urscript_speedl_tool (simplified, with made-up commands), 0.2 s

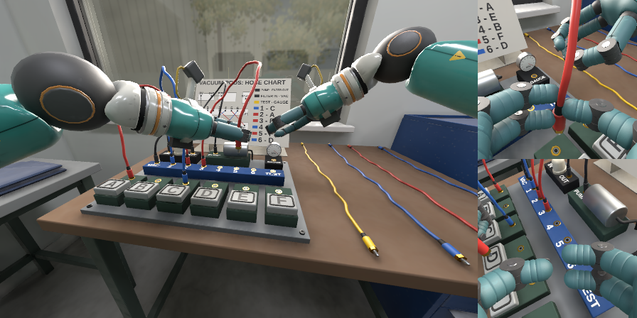R 73 88 368, -73 58 36, 53 16 83, 8, tips 0 -13 127, 12 12 129, -12 13 129. L 3 79 315, 73 32 61, 64 -1 -77, 2, tips 0 12 129, 12 -6 133, -12 -9 130. Base. Head 0 23. Camera 251, 0 39 92, 100 0 0

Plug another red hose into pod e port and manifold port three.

right: speedl(in_tool([-0.052, 0.059, -0.166, 0.13, -0.55, 0.41]), a=5)
right: rq_move(225)
right: set_thumb([0.000, -0.018, 0.009])
right: set_index([0.000, 0.016, 0.006])
right: set_middle([0.000, 0.012, 0.007])
left: speedl(in_tool([-0.132, 0.000, 0.091, 0.00, 0.18, -0.06]), a=5)
left: rq_move(255)
left: set_thumb([0.000, 0.000, 0.000])
left: set_index([0.000, 0.000, 0.000])
left: set_middle([0.000, 0.000, 0.000])
set_base([0.000, 0.000, 0.00])
set_head([0.00, 0.00])
